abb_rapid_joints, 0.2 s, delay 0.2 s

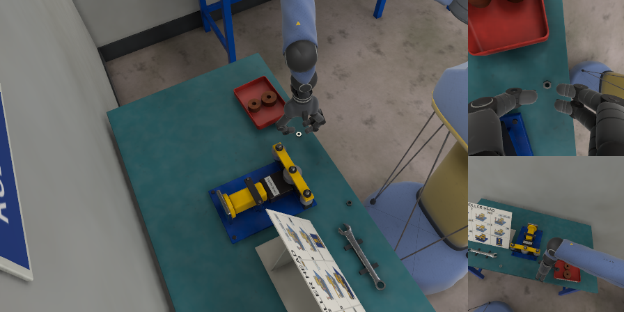R joints 106 57 -125 134 -68 -8 -9, 517 -320 42, 0 1 -100, -99 16 0, 29, tips 0 -26 158, 15 26 160, -15 26 160. Torso joints 750. Base. Camera 909 352 1182, -11 -50 -86, -93 35 -8
MoveAbsJ [105.9,57.4,-125.4,133.6,-68.0,-8.4,-8.8], vmax, fine, tool0;
g_MoveTo 29.5;
Set_thumb [0.0,-26.0,158.1];
Set_index [15.2,26.2,160.1];
Set_middle [-15.2,25.8,160.1];
Set_torso [750.2];
Set_base [0.0,0.0,0.0];

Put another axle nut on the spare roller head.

MoveAbsJ [101.4,57.8,-124.9,131.7,-66.6,-12.0,-14.0], vmax, fine, tool0;
g_MoveTo 14.5;
Set_thumb [0.0,-19.9,156.5];
Set_index [15.2,19.5,159.0];
Set_middle [-15.2,19.7,158.0];
